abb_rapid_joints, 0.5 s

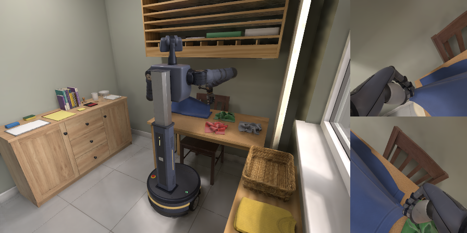R joints 92 29 -121 97 54 -50 81, 559 -104 181, -13 -1 -99, 98 13 -14, 0, tips 15 38 125, 20 50 125, 5 52 126, -12 47 122, -27 49 109. L joints 23 29 -2 108 23 -88 16, 569 339 270, 6 0 -100, -99 -13 -6, 0, tips 16 -43 124, 22 -53 126, 5 -54 126, -12 -47 122, -27 -49 109. Torso joints 764. Base. Camera -1127 -799 788, 77 51 -39, 55 -84 -3
T_ROB_R: MoveAbsJ [91.9,29.1,-121.0,97.2,54.0,-49.8,80.9], vmax, fine, tool0;
T_ROB_R: g_MoveTo 0.0;
T_ROB_R: Set_thumb [15.1,37.7,124.5];
T_ROB_R: Set_index [20.2,50.4,125.4];
T_ROB_R: Set_middle [4.6,51.6,125.7];
T_ROB_R: Set_ring [-12.5,47.0,122.0];
T_ROB_R: Set_little [-27.4,48.6,109.4];
T_ROB_L: MoveAbsJ [22.5,29.2,-1.7,108.0,22.7,-88.4,15.9], vmax, fine, tool0;
T_ROB_L: g_MoveTo 0.0;
T_ROB_L: Set_thumb [16.3,-42.6,124.3];
T_ROB_L: Set_index [22.3,-53.0,126.4];
T_ROB_L: Set_middle [5.2,-53.9,125.8];
T_ROB_L: Set_ring [-12.5,-47.3,122.0];
T_ROB_L: Set_little [-27.2,-48.9,109.4];
Set_torso [763.6];
Set_base [0.0,0.0,0.0];

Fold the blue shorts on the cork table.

T_ROB_R: MoveAbsJ [86.2,21.1,-119.6,76.5,68.9,-45.4,63.6], vmax, fine, tool0;
T_ROB_R: Set_thumb [19.1,69.8,108.8];
T_ROB_R: Set_index [19.4,33.5,117.3];
T_ROB_R: Set_middle [4.9,41.9,120.8];
T_ROB_R: Set_ring [-12.5,46.9,122.0];
T_ROB_R: Set_little [-27.1,49.4,109.4];
T_ROB_L: MoveAbsJ [34.9,24.6,-8.4,78.8,21.2,-77.9,9.8], vmax, fine, tool0;
T_ROB_L: Set_thumb [18.8,-73.2,108.2];
T_ROB_L: Set_index [19.0,-32.9,117.3];
T_ROB_L: Set_middle [5.1,-44.1,120.6];
T_ROB_L: Set_little [-27.2,-48.8,109.4];
Set_base [0.2,0.0,0.0];
